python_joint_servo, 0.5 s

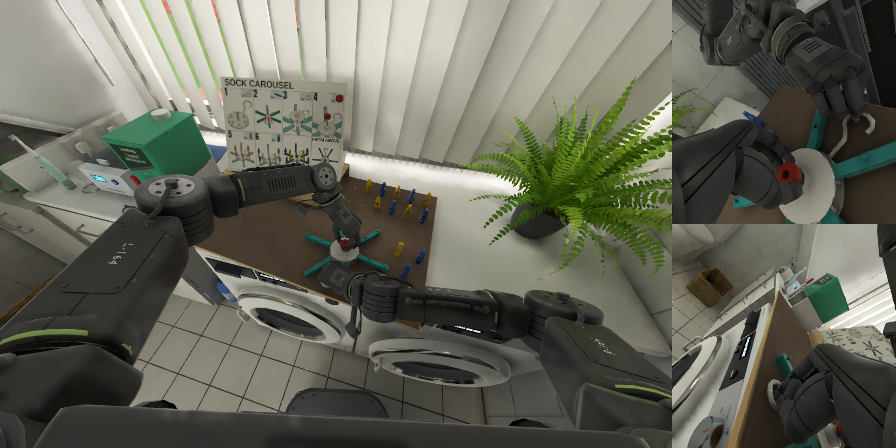R joints 45 35 -86 123 6 -52 36, 400 30 24, 35 9 -93, 47 85 26, 0, tips 18 37 68, 14 41 105, 5 37 62, -9 34 56, -19 33 50. L joints 81 16 -101 66 125 -67 -86, 503 -7 62, 1 1 -100, 57 82 1, 18, tips 13 -23 105, 20 -53 105, 5 -55 106, -8 -36 47, -18 -35 43. Torso joints 803. Base. Head 2 49. Camera 132 3 579, 65 3 -76, 4 -100 0
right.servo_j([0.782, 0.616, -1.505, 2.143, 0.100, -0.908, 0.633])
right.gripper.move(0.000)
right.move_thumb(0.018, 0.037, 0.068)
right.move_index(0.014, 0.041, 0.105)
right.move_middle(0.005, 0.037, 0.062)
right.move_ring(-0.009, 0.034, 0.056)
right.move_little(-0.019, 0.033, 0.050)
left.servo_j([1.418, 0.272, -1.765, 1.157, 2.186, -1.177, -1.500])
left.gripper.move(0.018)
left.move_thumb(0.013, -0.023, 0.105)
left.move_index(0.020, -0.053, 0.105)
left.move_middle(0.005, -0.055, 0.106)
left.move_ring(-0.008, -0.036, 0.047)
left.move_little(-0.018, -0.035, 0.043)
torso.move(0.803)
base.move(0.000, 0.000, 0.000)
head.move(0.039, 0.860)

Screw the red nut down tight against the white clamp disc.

right.servo_j([0.779, 0.617, -1.506, 2.141, 0.095, -0.904, 0.634])
right.move_thumb(0.017, 0.037, 0.067)
right.move_index(0.014, 0.040, 0.105)
right.move_little(-0.018, 0.033, 0.051)
left.servo_j([1.416, 0.224, -1.778, 1.081, 2.218, -1.261, -1.612])
left.gripper.move(0.004)
left.move_thumb(0.011, -0.029, 0.103)
left.move_index(0.019, -0.049, 0.104)
left.move_middle(0.005, -0.051, 0.105)
torso.move(0.804)
